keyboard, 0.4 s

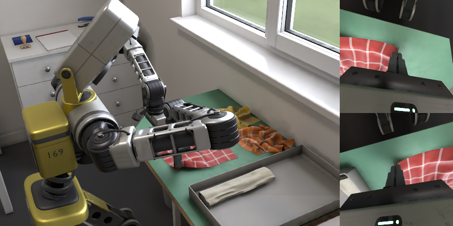R -16 838 1100, 0 100 0, -42 0 91, 2. L -85 838 1245, 0 100 0, -43 0 90, 3. Base. Camera 875, -3 50 86, 100 5 0

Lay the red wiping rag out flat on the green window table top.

R> a9 f11 s1 x2 L> a7 f11 s7 z3
